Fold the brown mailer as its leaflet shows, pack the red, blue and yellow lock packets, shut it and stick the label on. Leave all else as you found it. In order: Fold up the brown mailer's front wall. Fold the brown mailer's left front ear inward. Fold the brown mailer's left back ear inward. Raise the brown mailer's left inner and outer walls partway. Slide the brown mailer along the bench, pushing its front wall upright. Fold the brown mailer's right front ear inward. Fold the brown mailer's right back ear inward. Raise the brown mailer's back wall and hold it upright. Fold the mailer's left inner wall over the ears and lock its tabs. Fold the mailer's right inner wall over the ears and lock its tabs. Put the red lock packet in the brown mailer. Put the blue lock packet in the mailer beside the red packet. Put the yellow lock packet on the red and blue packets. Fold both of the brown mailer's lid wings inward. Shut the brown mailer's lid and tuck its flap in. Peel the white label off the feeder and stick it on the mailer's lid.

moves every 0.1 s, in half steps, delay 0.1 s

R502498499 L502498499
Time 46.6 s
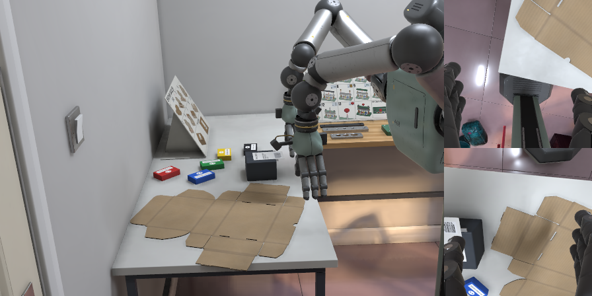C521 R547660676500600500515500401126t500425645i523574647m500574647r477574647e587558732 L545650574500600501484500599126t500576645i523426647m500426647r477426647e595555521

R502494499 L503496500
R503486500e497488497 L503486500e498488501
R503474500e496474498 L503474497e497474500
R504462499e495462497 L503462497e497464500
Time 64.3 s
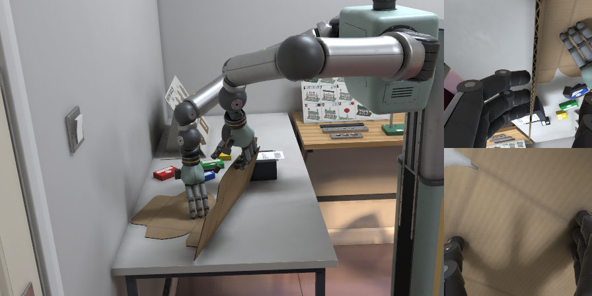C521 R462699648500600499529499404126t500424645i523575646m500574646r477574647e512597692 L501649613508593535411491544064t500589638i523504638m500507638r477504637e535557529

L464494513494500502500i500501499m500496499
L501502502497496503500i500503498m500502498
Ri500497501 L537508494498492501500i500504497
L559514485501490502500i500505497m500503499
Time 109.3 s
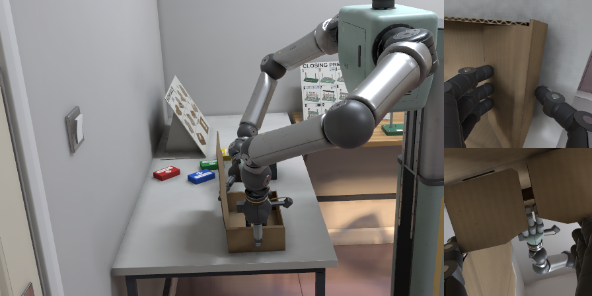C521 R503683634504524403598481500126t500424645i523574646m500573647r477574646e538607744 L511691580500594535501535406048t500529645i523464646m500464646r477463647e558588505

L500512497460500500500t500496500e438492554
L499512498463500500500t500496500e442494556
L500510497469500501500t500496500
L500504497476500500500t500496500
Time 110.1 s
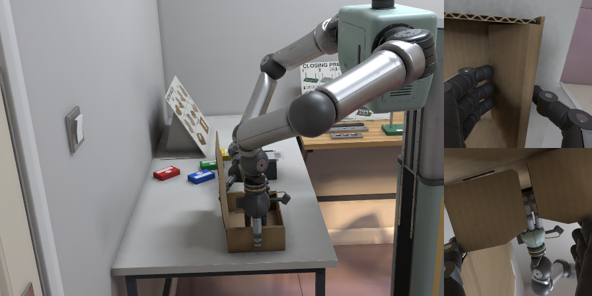C521 R503683634504524403598481500126t500426645i523574646m500573647r477574646e538607744 L511694578500600500501500400040t500521645i523463646m500463647r477463647e542587521

L503498495t500496500
Rt500501501 Lt500496500m500501500r500501499
Rt500501501i500496502 L502496499t500496500m500501500
Lt500496501
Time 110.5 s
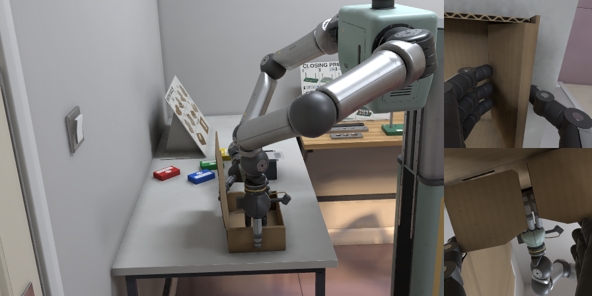C521 R503683634504524403598481500126t500424645i523574646m500573647r477574646e538607744 L511694578500600500501500400036t500517645i523462647m500463647r477463647e542587520

Lt500496500
Lt500496498i500504499m500503500r500503500
Rt500503501 Lt500487493i500510498m500509499r500509499
Lt500478488i500515497m500515497r500514498
Lt500477487i500514497m500515497r500514497
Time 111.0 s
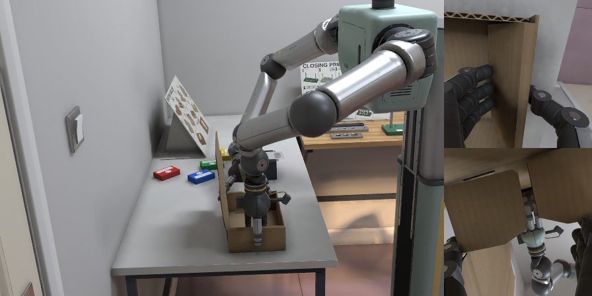C521 R503683634504524403598481500126t500424645i523575647m500573647r477574646e538607744 L511694578500600500501500400031t500513644i523464646m500464647r477465646e542587520

Lt500478488i500512498m500512498r500512498
Ri500494502 Lt500480490i500508499m500509499r500509499
Li500506499m500507499r500507499
Lt500484492i500506499m500506499r500506499
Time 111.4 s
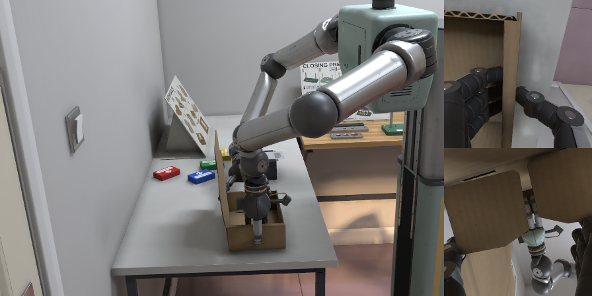C521 R503684634504524403598481499126t500424644i523576646m500573647r477574646e538607744 L512694576500600499501499400007t500502639i523478644m500478645r477478644e542587520

Rt500503502 Lt500483492m500506499r500506499
Ri500492503
Lt500482491i500506499m500507498r500507498
Rt500504502 Lt500482490
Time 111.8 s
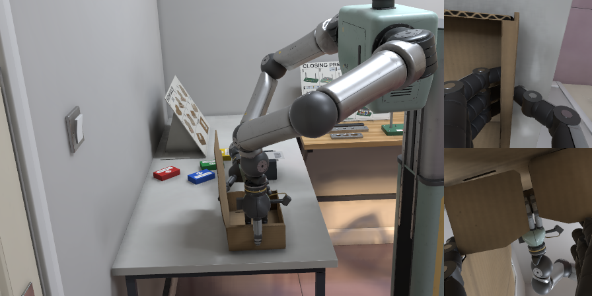C521 R503684634504524403598480499126t500423644i523576646m500573647r477574646e538607744 L511694576500600499501499400004t500501641i523479645m500479645r477479645e542587520

Rt500505502i500491503
hold
Rt500505502 Lt500487493i500504499m500505499r500505499
Ri500491503 L502500517t500496499i500501500m500502500r500502500
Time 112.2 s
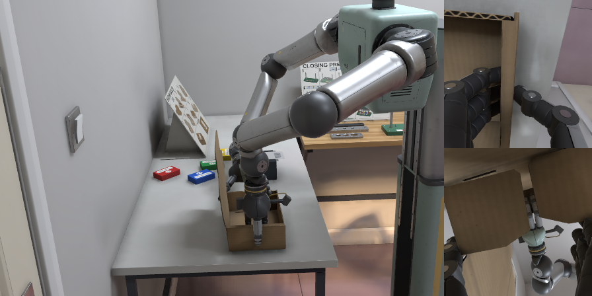C521 R503684634504524403598480499126t500424645i523575646m500573647r477574646e539607744 L511694576501600499501499400004t500501642i523479645m500479645r477479645e542587520

L503502521t500501500i500499500m500499500r500499500
Rt500504502
Ri500491504 L503502513
L502504509
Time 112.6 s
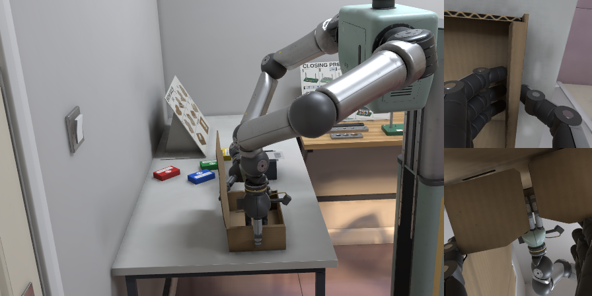C521 R504684634504524403598481499126t500425645i523574646m500573647r477574646e539607744 L512694578500600500501500400011t500508644i523479645m500478645r477478645e542587521

hold
Lt500492497
Lt500491496
L501502507501502504500t500490496
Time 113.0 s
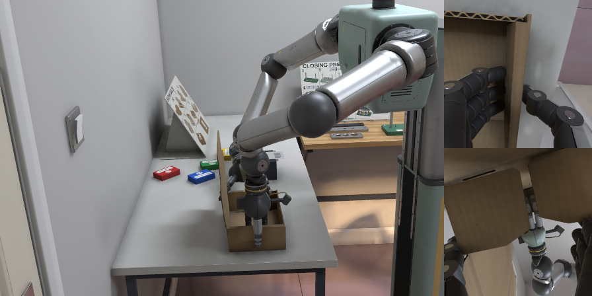C521 R504684634504524403598480499126t500425645i523575646m500573647r477574646e538607744 L512694578500600500501500400013t500508644i523478645m500478645r477478645e542587521

L501496507500502518500t500489495
Ri500490504 L501490507501500531500t500488495
Rt500503501 L501484507500500537500t500488494
Ri500489504 L499482508499502538500t500487494
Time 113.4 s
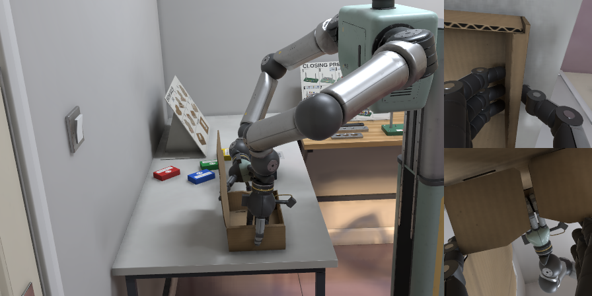C521 R503684634503524403598480499126t500425645i523575646m500573647r477574646e539607744 L512694578485599499501499400012t500507644i523478645m500478645r477478645e545587517

L497482508499502541500t500487493
L497480508499502541500t500486493e523506477
R505514496499498511500i500489504 L497480508500502540500t500486492e526506478
L497480508502502538500m500501499e531508478
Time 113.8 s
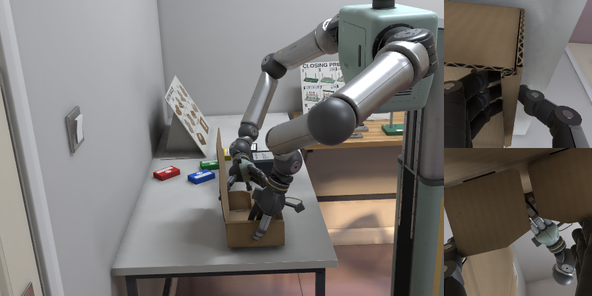C521 R504684635503524403598480498126t500424645i523575646m500573647r477574646e539607744 L511690578458591498500497400010t500505643i523477645m500478645r477478645e550589512

Ri500488504 L499482508501502534500t500487492e524504479
L498484510501500528500t500487492i500502499e506492489
Ri500487505 L496484511501500526500t500487492e480472507
Rt500504502 L496486511501502523500
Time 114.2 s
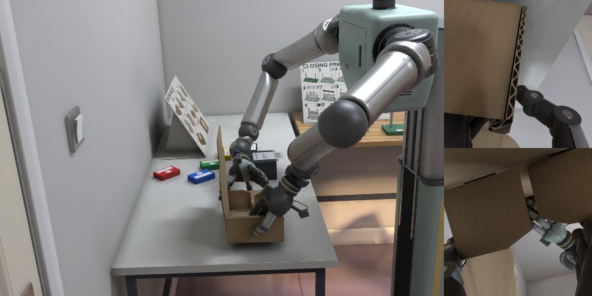C521 R504684635503524403598480498126t500424645i523576646m500573647r477574646e539607745 L510687578439579497501497400008t500503642i523478645m500478645r477477645e555589508

Ri500486505 L495488510502502517500e458470531
L495488510502502514500i500501500e476500521
Rt500505502 L496488511503502516500t500487493m500502500r500502499e496530511
Ri500484505 L496488511503502516500e515562505
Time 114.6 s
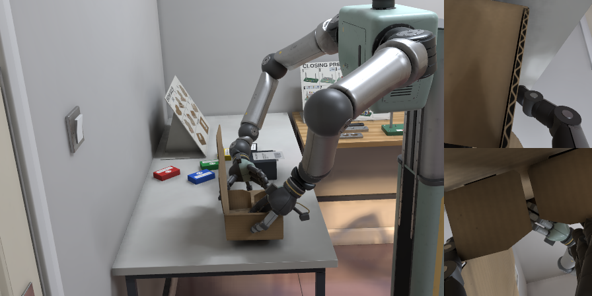C521 R503684636503524403598479498126t500423644i523576646m500573647r477574646e539607745 L510686578430571497500496400008t500503642i523478645m500478645r477477645e548584512

L498490504501500513500e522566504
Rt500505502i500484506 L498492501499500508500e509540508
Ri500484506 Lm500502500r500503499
Ri500483506 L492496507
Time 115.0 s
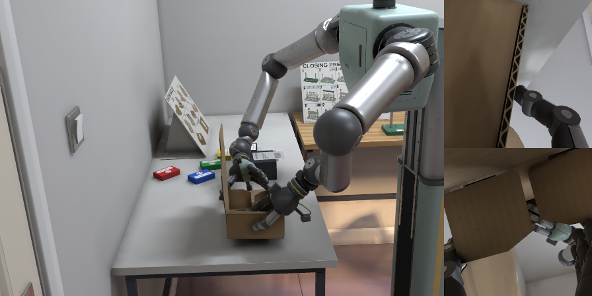C521 R504684635504524403598480499126t500425645i523576645m500573647r477574646e539607744 L510684578426567497501496400006t500502641i523478645m500478645r477477645e553595512

hold
Rt500504502i500481507 Lr500504499
L497496505i500500501
Ri500481507 Lt500491494i500497501m500499500r500502499
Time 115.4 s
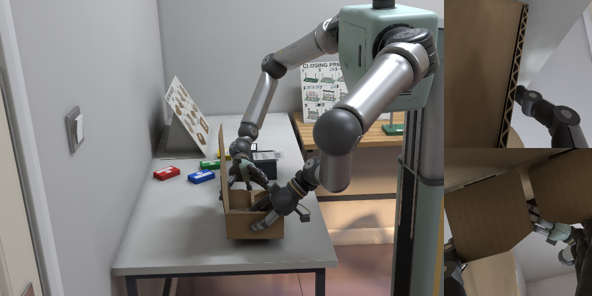C521 R504684635504524403598480499126t500425645i523576646m500573647r477574646e539607744 L510684578426567497501496400006t500502641i523479645m500478645r477477645e553595512

Ri500480506 L495496504t500492494e501506502
L496496501i500497500m500499500r500501499e509510498
Ri500480506 L496496498t500493495i500498500m500499500e513510494
Ri500481506 L497496497e515508492
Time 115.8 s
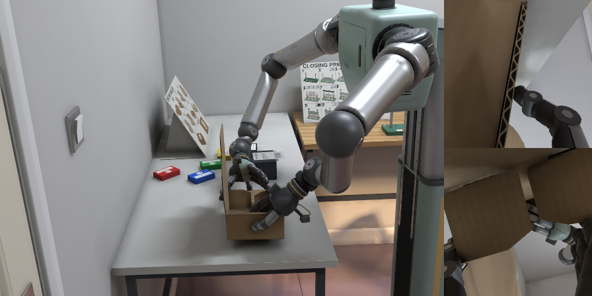C521 R504684635504524403598479499126t500424645i523574646m500573647r477574646e539607744 L510684578426567497501496400008t500502640i523475646m500476646r477476645e554596511

Rt500505502i500481506 L499496496t500495497r500502500e516508491
L498496494e518508490
L498496494t500497498i500501500r500503500e519508489
Rt500504502 L500498494501500502500t500498498m500502499e516508491
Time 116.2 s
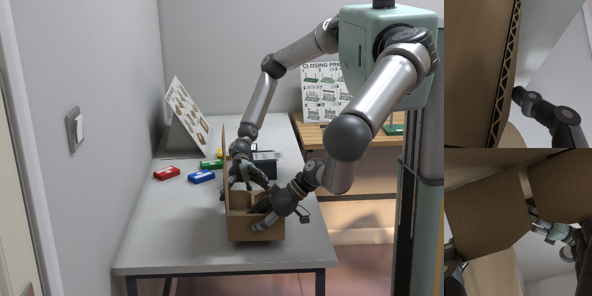C521 R504684635505524403598479500126t500426645i523574646m500573647r477574646e538607744 L509684576425566497500496400008t500500639i523474646m500474646r477474645e558597509

Lt500499499i500502499r500504499
Lt500500499
R502514499t500503501i500482506 Lt500501501
Rt500502501 Lt500502501m500503499r500504499
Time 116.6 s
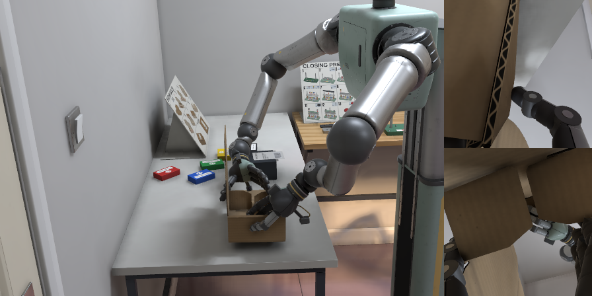C521 R504683634505524403598479500126t500426646i523573647m500573647r477574646e538607744 L509684576425566497500496400008t500501639i523475645m500475645r477475645e559598508

L502498499t500502501r500504499
Lt500502501i500502499
Rt500501500i500484505 Lt500501501i500503499m500502500r500501500
Ri500485505 Lt500501501m500501500r500498500
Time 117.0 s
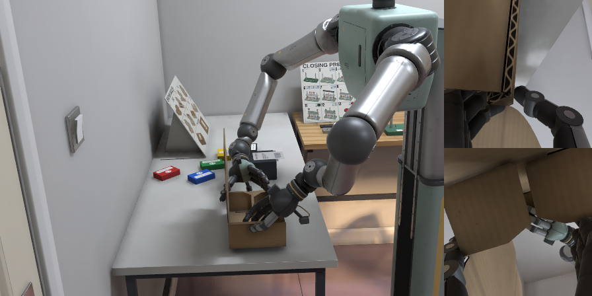C521 R504683634505524403598480500126t500426646i523571648m500573647r477574646e538607744 L509684576425566497500497400010t500504641i523474645m500476645r477478644e560598508

Ri500486504 Lm500500501r500498501
Ri500487504 Li500504500m500499501r500500501
Rt500500501i500488504
Ri500489504 Lt500501501i500503500m500498500r500501500
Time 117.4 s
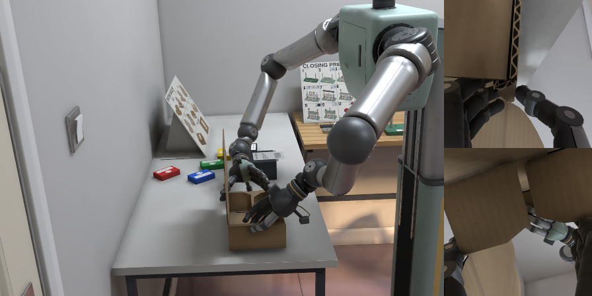C521 R504683634505524403598480500126t500426645i523571648m500573647r477574646e538607743 L509684576425566497500497400011t500505642i523474645m500476646r477477645e560598508

L503498497t500510502i500499500m500496500r500497500
Rt500502501i500489504 L503498495t500518503i500497501m500496501r500497501e516506491
Rt500502500i500489503 L503498495t500521502i500496501m500498501e524510487
Ri500489503 L502498493t500512501r500500501e522508489
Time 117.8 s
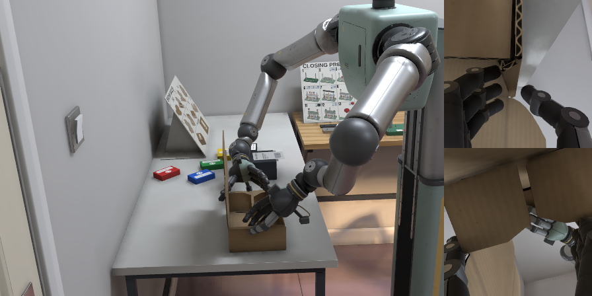C521 R504683634505524403598480500126t500424645i523572648m500573647r477574646e538607744 L509684575425566497500497400026t500516644i523471646m500473646r477475646e561599507

Ri500490503 L500496494t500505500i500498500m500501500e516504491
L502496496m500502500r500502500e515504492
Ri500492503 Lm500503500r500502500
Lm500503500
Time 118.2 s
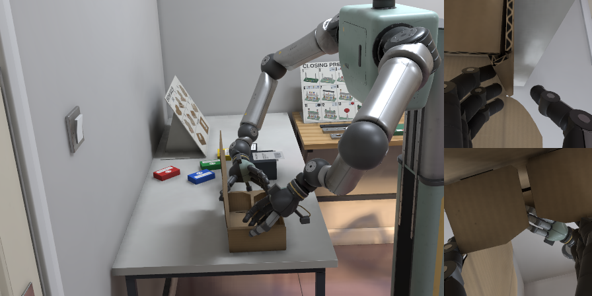C521 R504683634504524403598481500126t500424645i523572648m500573647r477574646e538607744 L509683574425566498500497400033t500524645i523466647m500473646r477476646e565600505

Ri500492503 Li500503499m500503500
Ri500492503 Lm500503500
Lt500492501i500499500m500498500r500505501
Ri500492502 Lt500490500i500507501
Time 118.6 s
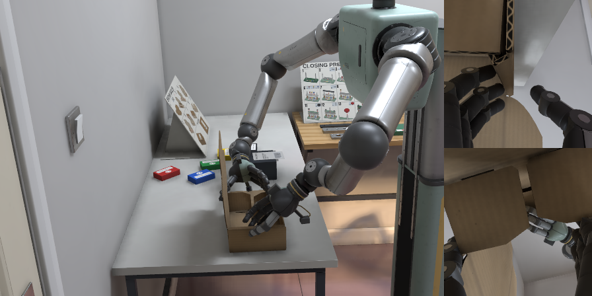C521 R504683634504524403598481500126t500424645i523573647m500573647r477574646e538607744 L509683574425566498500497400030t500524645i523466646m500476646r477477646e565600505

Ri500493502 Lt500490499i500505501m500495500r500505500
Lt500488498m500498500r500506499
Lt500488497m500500501
Lm500501500r500503500
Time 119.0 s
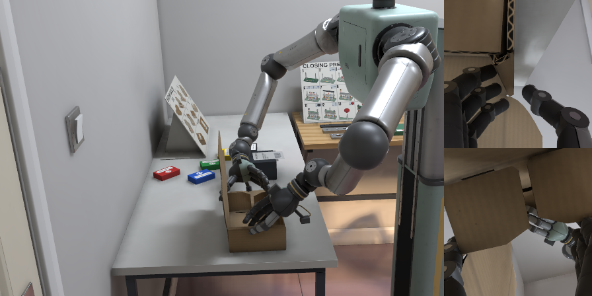C521 R504683634504524403598481500126t500425645i523573647m500573647r477574646e538607744 L509683574425566498500497400022t500512644i523467648m500472647r477484647e565600505

Ri500494503
hold
hold
hold
L500504500
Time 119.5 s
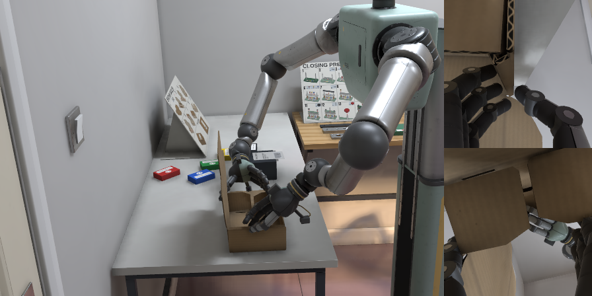C521 R504683634504524403598481500126t500425645i523574647m500573647r477574646e538607744 L509683574425566498500497400014t500505642i523467648m500474647r477485647e565600505

L501508502e507514502
L501508502i500504500
hold
Ri500492502
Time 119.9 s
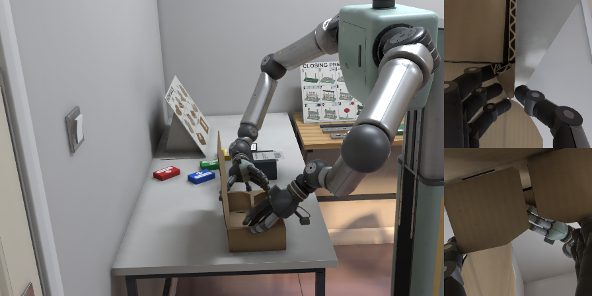C521 R504683634504524403598481500126t500424645i523574647m500573647r477574646e538607744 L509684575425566498500497400014t500505642i523468648m500474647r477485647e566602505

Rt500501501
Lt500494497i500503499r500503500
Li500508500
Lt500493496
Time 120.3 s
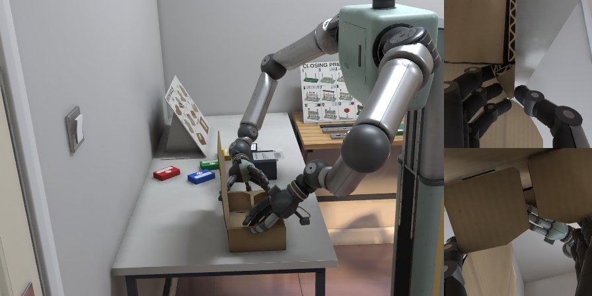C521 R504683634504524403598481500126t500423645i523573646m500573647r477574646e538607744 L509684575425566498500497400012t500504642i523468647m500474647r477487647e566602505

Lt500492496
Lt500491495i500506499r500502499
Ri500494503 Lt500490495r500503499
Rt500503501 Lt500489495r500505499
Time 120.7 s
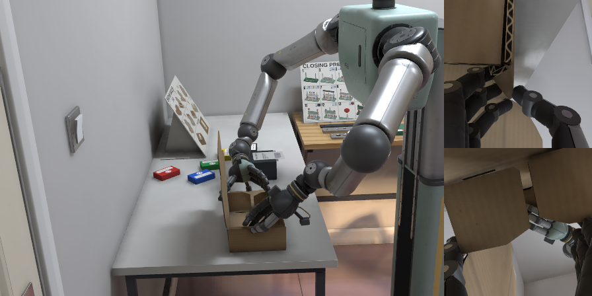C521 R504683634504524403598481500126t500423645i523573646m500573647r477574646e538607744 L509684575425566498500497400010t500502641i523471648m500474647r477487647e566602505

Lr500507498
hold
hold
hold
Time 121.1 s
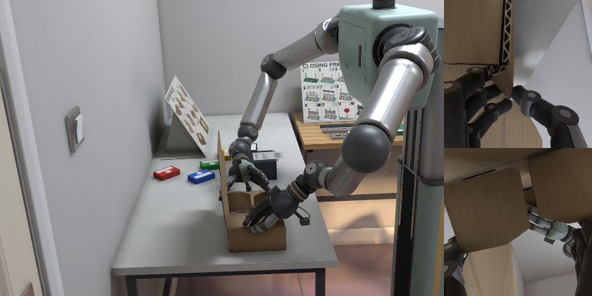C521 R504683634504524403598481500126t500425645i523575646m500573647r477574646e538607744 L509684574425566498500497400009t500501641i523471648m500474647r477487647e566602505

L501498502t500498497r500503499
L501494502t500498496r500505498e510506496
Ri500492503 Lt500499496r500507497
Lt500497496r500508497
Lt500495496r500508497
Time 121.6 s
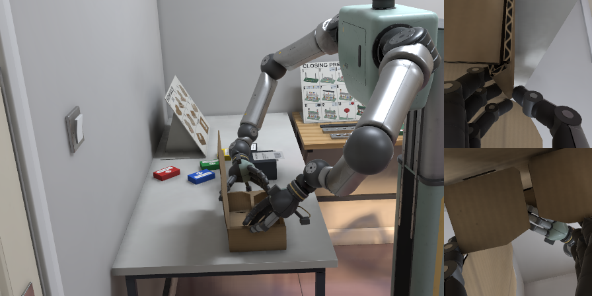C521 R504683634504524403598481500126t500425645i523575646m500573647r477574646e538607744 L509684575425566498500497400011t500502640i523471648m500474647r477488647e568603504

Rt500501501 Lt500494498r500500501
hold
hold
hold
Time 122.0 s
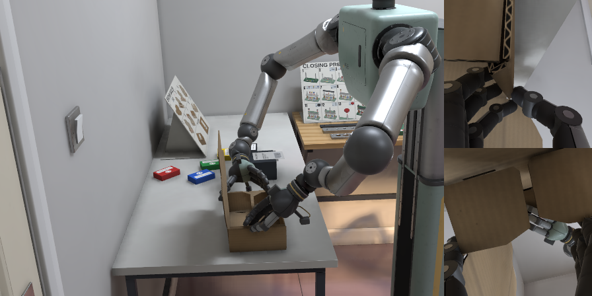C521 R504683634504524403598481500126t500424645i523574646m500573647r477574646e538607744 L509684575425566497500497400010t500501639i523471648m500474647r477493646e568603504

L503498500
hold
Rt500503501
Ri500492503
hold
Lt500498499i500513498r500497500
Rt500502500 Lt500498500
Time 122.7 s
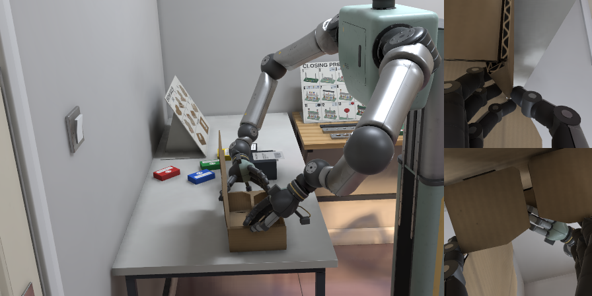C521 R504683634504524403598481499126t500425645i523574646m500573647r477574646e538607744 L509684574425566498500497400009t500500640i523470648m500474647r477492646e568602504

Lt500498501
Lt500498501
Rt500501500i500492503 Lt500498501
hold
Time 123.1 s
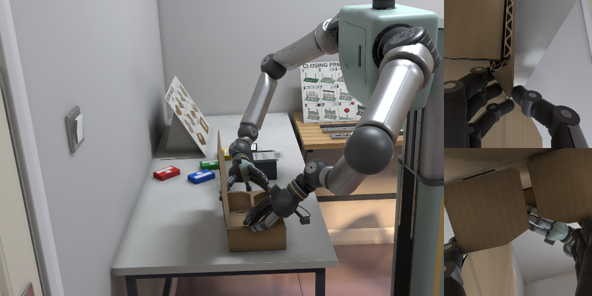C521 R504683634504524403598481500126t500426645i523574646m500573647r477574646e538607744 L509684575425566498500497400010t500501641i523474648m500474647r477489646e568603504

Rt500500501
hold
hold
Rt500502501
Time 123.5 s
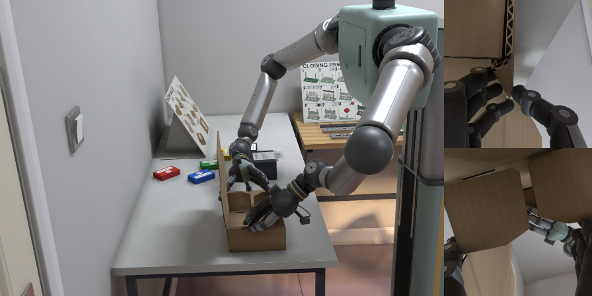C521 R504683634504524403598481500126t500423645i523574646m500573647r477574646e538607744 L509684575425566498500497400010t500501642i523474648m500474647r477489646e568603504

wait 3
Rt500502501 Li500508498
Li500512498
Rt500503501
hold
hold
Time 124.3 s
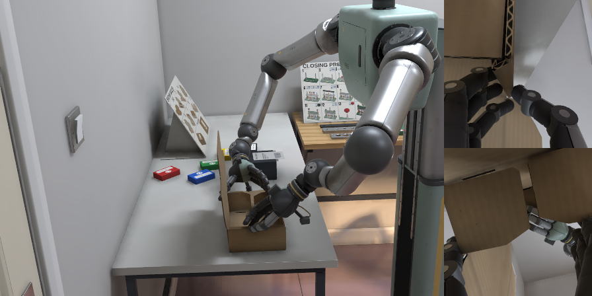C521 R504683634504524403598481499126t500424645i523574647m500573647r477574646e538607744 L509684575425566498500497400010t500501642i523475649m500474647r477489646e568603504

hold
hold
hold
hold
L500498500493500501500
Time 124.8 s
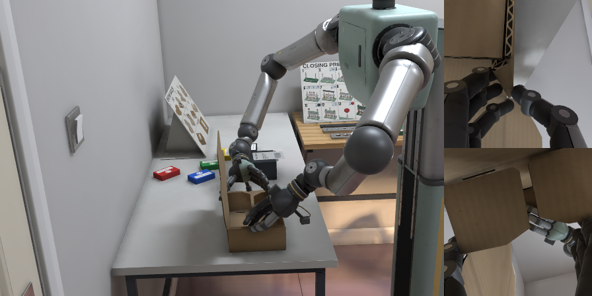C521 R504683634504524403598481500126t500425645i523574647m500573647r477574646e538607744 L509684575425566498500497400010t500501642i523476649m500474647r477489646e568603504

L500498500487500501500e492518515
Rt500501501 L500500500486500499500
L502500499486500499500e486522523
L502500499486500502500e483526526
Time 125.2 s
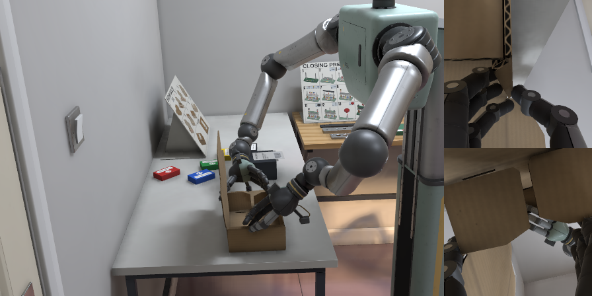C521 R504683634504524403598481499126t500424645i523574647m500573647r477574646e538607744 L509683575425566492500489401009t500501642i523476649m500474647r477489646e566605507

L502500499487500501500
hold
Rt500503501
hold
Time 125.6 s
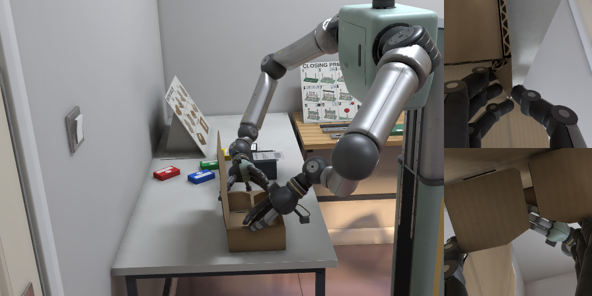C521 R504683634504524403598481499126t500424645i523574646m500573647r477574646e538607744 L509683575425565488500483402010t500501642i523475649m500474647r477489646e563609512

hold
L503508497e510512499
L503514497e517518498
L503518497e519516497
L502522496e518516500
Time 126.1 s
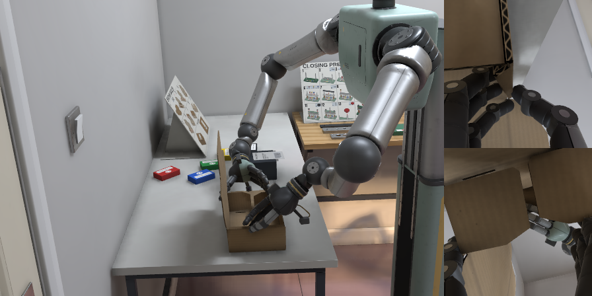C521 R504683634504524403598481500126t500425645i523574647m500573647r477574646e538607744 L509684575425565488501483401010t500502643i523476648m500474647r477489646e564611511

L502524496i500509498r500498502e517516498
L503526495i500509498r500497503e516516500
L505526493e511512501
Ri500493503
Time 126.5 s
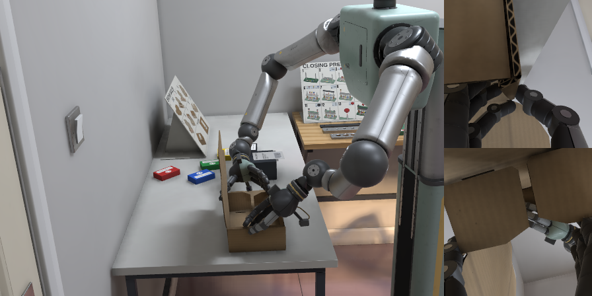C521 R504683634504523403598481500126t500424645i523573647m500573647r477574646e538607743 L509685575423563489501484401013t500504644i523478648m500474647r477492644e567614511

Lr500494504
hold
Ri500493503
hold
L503528492
Ri500493502 L503532492
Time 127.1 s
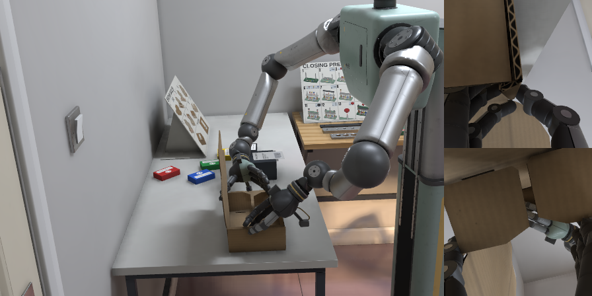C521 R504683634504523403598481500126t500425645i523574647m500573647r477574646e538607743 L509685576423563489500484401013t500505644i523479648m500474647r477492644e568614511

hold
hold
Ri500495502
hold
L505534490
